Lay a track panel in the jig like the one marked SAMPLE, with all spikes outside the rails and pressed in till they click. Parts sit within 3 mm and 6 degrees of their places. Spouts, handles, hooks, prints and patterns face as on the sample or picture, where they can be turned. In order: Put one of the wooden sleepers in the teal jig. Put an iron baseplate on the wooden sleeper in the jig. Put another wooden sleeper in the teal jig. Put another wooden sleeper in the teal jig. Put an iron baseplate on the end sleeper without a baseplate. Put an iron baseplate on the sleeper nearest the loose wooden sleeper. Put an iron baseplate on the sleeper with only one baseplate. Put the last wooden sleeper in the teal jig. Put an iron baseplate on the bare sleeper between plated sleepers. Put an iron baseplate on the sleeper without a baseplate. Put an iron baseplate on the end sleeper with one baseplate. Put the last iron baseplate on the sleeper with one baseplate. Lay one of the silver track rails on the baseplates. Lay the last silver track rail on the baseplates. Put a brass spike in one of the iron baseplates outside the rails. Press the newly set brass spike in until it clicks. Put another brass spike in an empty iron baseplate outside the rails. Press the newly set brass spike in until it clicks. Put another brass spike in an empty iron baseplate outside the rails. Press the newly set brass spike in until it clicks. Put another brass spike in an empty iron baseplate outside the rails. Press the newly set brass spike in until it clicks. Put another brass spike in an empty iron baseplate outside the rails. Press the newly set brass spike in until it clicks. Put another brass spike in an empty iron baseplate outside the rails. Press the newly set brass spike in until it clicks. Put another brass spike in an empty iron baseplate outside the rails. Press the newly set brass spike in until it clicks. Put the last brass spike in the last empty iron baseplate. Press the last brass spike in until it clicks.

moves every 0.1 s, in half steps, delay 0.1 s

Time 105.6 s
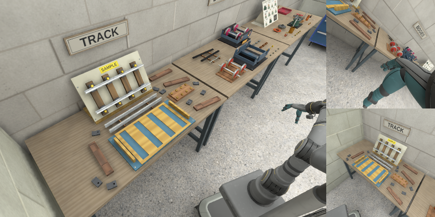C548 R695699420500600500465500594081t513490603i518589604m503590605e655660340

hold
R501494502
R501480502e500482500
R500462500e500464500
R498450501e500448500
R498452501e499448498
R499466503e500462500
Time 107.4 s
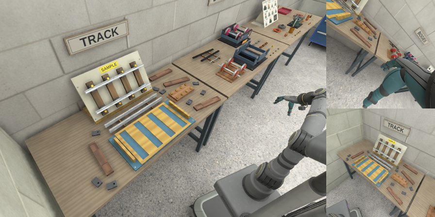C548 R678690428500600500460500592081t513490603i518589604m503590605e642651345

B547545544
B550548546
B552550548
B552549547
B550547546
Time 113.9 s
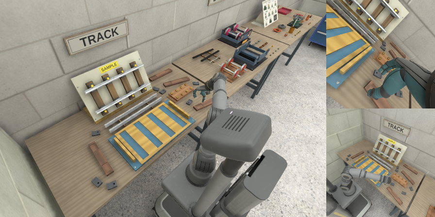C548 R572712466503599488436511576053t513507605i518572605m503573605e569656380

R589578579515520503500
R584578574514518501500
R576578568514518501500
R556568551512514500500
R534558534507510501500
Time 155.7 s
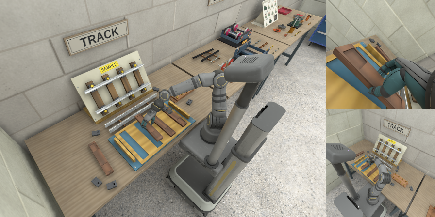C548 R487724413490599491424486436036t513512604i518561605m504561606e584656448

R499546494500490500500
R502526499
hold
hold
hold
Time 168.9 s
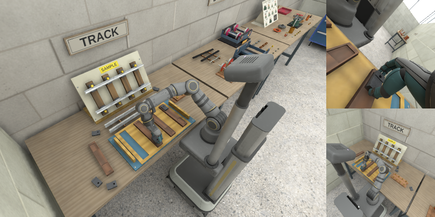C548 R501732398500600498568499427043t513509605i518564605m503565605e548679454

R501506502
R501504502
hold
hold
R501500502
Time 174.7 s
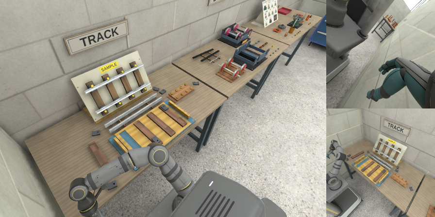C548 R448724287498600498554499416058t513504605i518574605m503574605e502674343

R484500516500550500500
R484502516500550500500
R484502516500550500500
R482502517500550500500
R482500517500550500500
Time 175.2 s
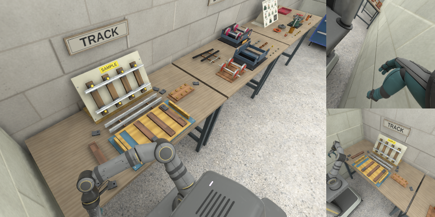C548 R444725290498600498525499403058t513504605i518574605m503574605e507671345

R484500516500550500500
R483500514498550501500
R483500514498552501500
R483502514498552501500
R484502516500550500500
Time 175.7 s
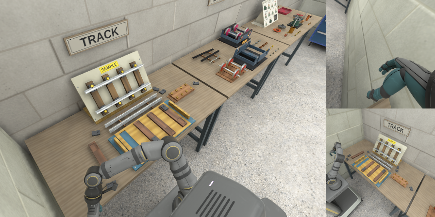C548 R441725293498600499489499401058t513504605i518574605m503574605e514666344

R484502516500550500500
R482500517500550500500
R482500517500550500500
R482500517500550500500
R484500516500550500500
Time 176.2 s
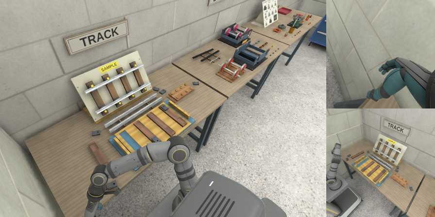C548 R437725296498600500455499411058t513504605i518574605m503574605e521661340

R484502516500550500500
R484502516500550500500
R482502517500550500500
R484500516500548500500
R488500511499536503500
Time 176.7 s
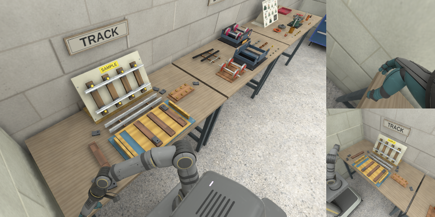C548 R433726299498600501427499432058t513504605i518574605m503574605e525656332

hold
hold
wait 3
R501498502
R497498504499508498500
R493500508499524498500
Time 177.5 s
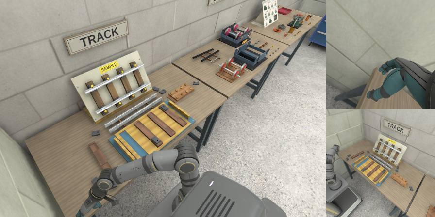C548 R432726300497600501419498442058t513504605i518574605m503574605e527654328

R489500513500538500500
R486502517500546500500
R486502519500550500500
R487502521500550500500
R487500521500550500500
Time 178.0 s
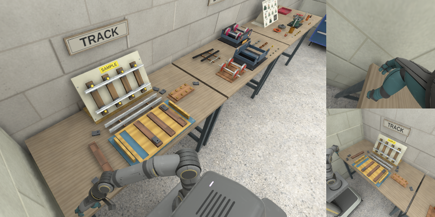C548 R430726302498600501407499462058t513504605i518574605m503574605e527653321

R489500522500550500500
R491502521500552500500
R492502523501552502500
R492502523501552502500
R495502523498550501500
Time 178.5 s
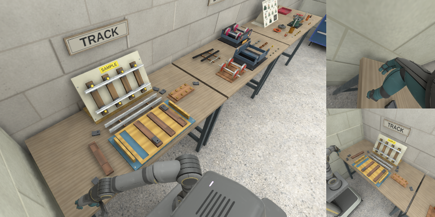C548 R428727306499600502400499497058t513504605i518574605m503574605e528652316

R495502523498550501500
R497502524500552500500
R500502525500552500500
R502500524501552502500
R505502525501552502500
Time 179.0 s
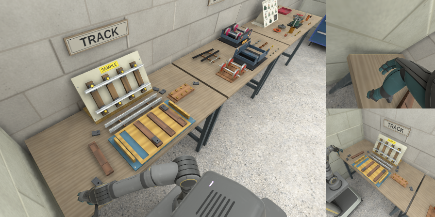C548 R427728311499600502406499535058t513504605i518574605m503574605e525653315

R506502524500552500500
R508502523500550500500
R510502522498550501500
R513502523500550500500
R512502521500550500500
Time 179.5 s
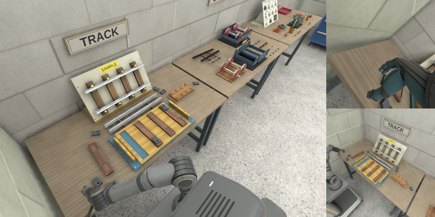C548 R428728315500600502423499563058t513504605i518574605m503574605e522654315

R513502520500550500500
R513502520500552500500
R515500519500550500500
R516502521500550500500
R518502520500550500500
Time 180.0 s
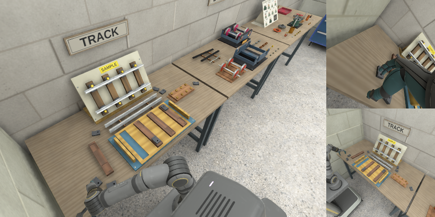C548 R431729319500600502450499587058t513504605i518574605m503574605e518655316

R517502518500552500500
R516502516500550500500
R517502518500550500500
R517502518500550500500
R519502517500550500500
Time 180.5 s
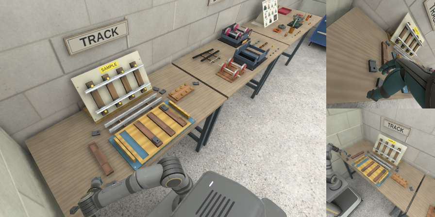C548 R434729322501600502483499599058t513504605i518574605m503574605e513657316

R517502518500550500500
R517502518500550500500
R517502518500550500500
R517502518500552500500e475516512
R519502517500550500500e475516514
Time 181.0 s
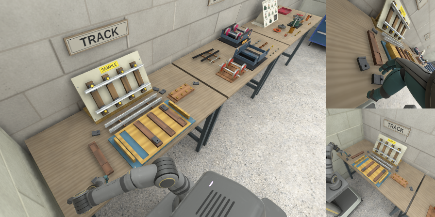C548 R437730325501600501519499598058t513504605i518574605m503574605e508660317

R519504517500550500500
R517504518500550500500
R517504518500550500500
R516506516500550500500
R516506516500550500500
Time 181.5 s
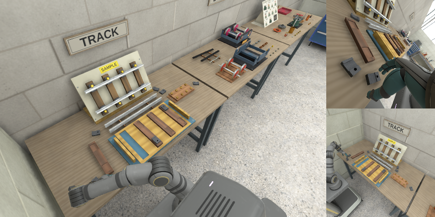C548 R441731329501600501552499585058t513504605i518574605m503574605e503663319

R516508516500550500500
R516508516500550500500
R518510515500550500500
R515510515500550500500
R514514513500546500500
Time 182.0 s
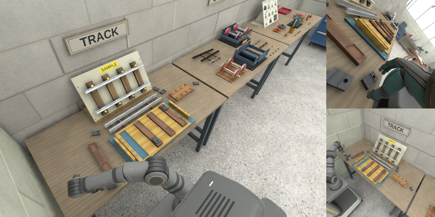C548 R444732332501600501578499562058t513504605i518574605m503574605e500666321

R508518510500538500500
R506516506500526500500
hold
hold
hold
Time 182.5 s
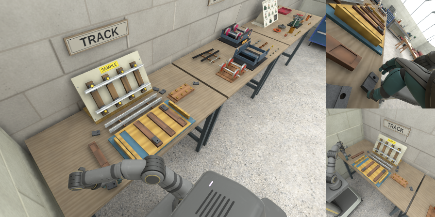C548 R446735333501600501591499541058t513504605i518574605m503574605e498668323

hold
hold
hold
R500500500
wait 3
R498502505
R498508508501498497500
R499516510
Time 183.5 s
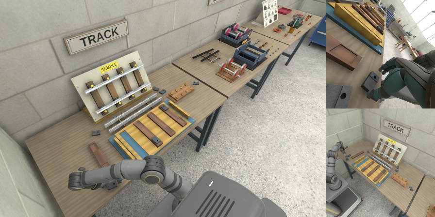C548 R445736333501600501591499540058t513504605i518574605m503574605e497669323

R499524507
R502526504
R501522502
hold
R501506502
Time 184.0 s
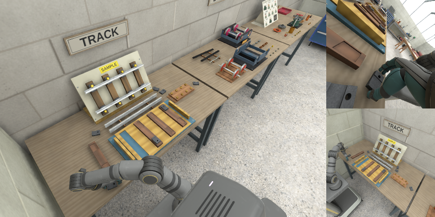C548 R445740334503600501591497541058t513504605i518574605m503574605e496670323

hold
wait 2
Rt500502500i500498500m500497500
Rt500505500i500496500m500495500
Ri500496500m500495500
Rt500504500i500495500m500495500
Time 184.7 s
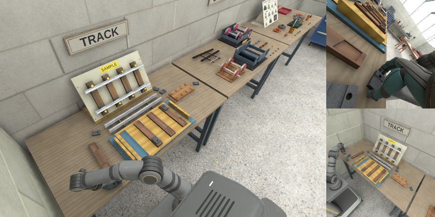C548 R445741334503600501591497541054t513505605i518573605m503572605e496670323

Rt500504500i500495500m500495500
Rt500499500i500495500m500495500
Ri500495500m500499500
Rt500504500i500498500m500499500
Rt501516499i500494499m500497499
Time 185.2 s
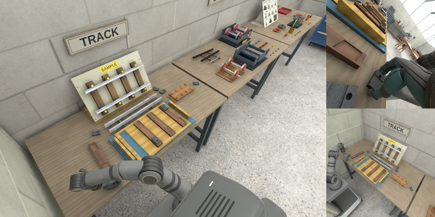C548 R445741334503600501591497541047t513507605i518566606m503566606e496670323

Rt502526496i500488498m500493498
Rt502526495i500486497m500491498
Rt501526494i499483496m500489497
hold
R501494502i499483497
R501488502
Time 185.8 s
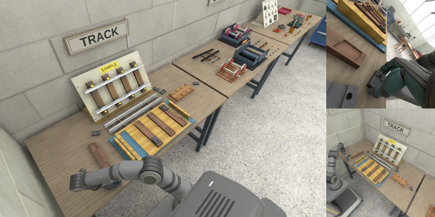C548 R445741334503600501591497541043t513510604i517565605m503566605e496670323

R501476502
R501466502500498500500
R502456508500490500500
R505450518500478500500
R511450537498468501500
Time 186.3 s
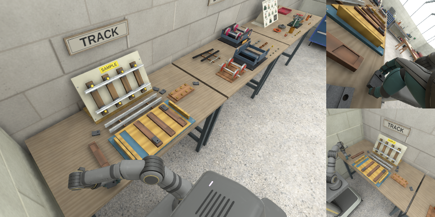C548 R445734335503600501589497545043t513510604i517566605m503566605e498668323

R518454557498458501500
R523462572500454500500
R527470581500452500500
R527480586500450500500
R526486588500450500500
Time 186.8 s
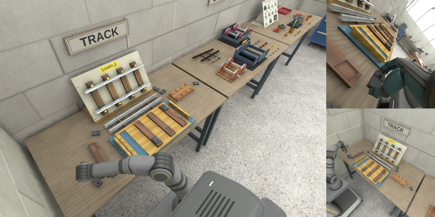C548 R449728347502600501573498568043t513510604i517566605m503566605e505662323

R528490587500450500500
R527492586501452502500
R527494586501452502500
R526496588500452500500
R526496588500450500500
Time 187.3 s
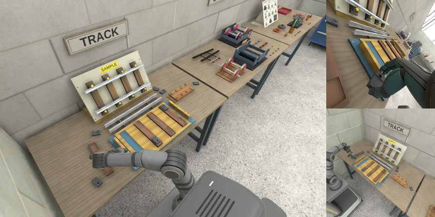C548 R454726364501600501546498589043t513510604i517566605m503566605e516657323

R528498587500450500500
R528498587501450502500
R527498586500452500500
R528498587500452500500
R526498588500452500500
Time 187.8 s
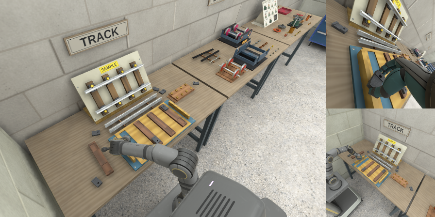C548 R459726382501600501513499599043t513510604i517566605m503566605e525654322

R528498587501450502500
R526498588501450502500
R528498587500450500500
R526500588500450500500
R526500588500450500500
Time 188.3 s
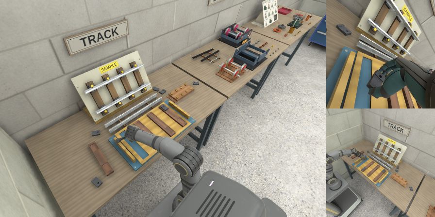C548 R465726401500600501474499597043t513510604i517566605m503566605e529653326

R526500588501450502500
R528502587503452501500
R527504586503452501500
R526506584503452501500
R524510576500456500500
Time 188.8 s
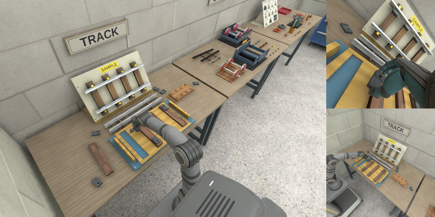C548 R470727417499600501447499585043t513510604i517566605m503566605e530656334

R518516558500466500500
R511522537500476500500
R505518518
hold
hold
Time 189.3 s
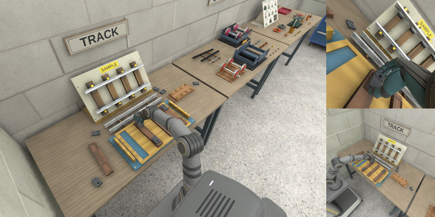C548 R473730426499600501431499572043t513510604i517566605m503566605e534661346

hold
hold
hold
R499500498
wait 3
R501506497501498502500
R501510497
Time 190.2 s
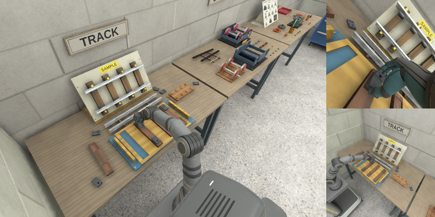C548 R473731426499600501431499572043t513510604i517566605m503566605e534661346

R501512497
R500510500t500526494m501490498
R500508500
R500508500
hold
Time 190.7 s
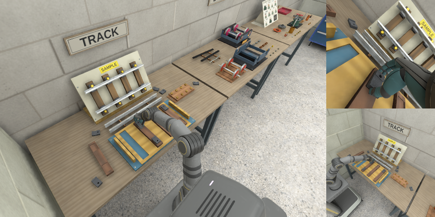C548 R473733426498600501430498572043t511511604i517566605m504566605e535661347

hold
hold
R500504500t501513499i500492499m500494499
Rt501500500i500499500m500499500
Rt500499500i500501500m500501500
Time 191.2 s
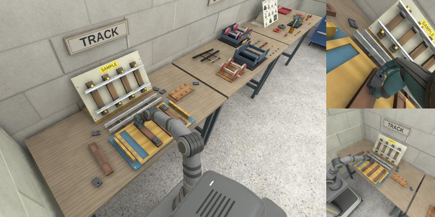C548 R473733426498600501430498572043t511511604i518566605m504567606e534661347

Rt500498500i500502500m500502500
R502502499t500498500i500502500m500502500
R502500499t500497500i500502500m500503500
R500494500t501492500i500507500m500508500
R500486500
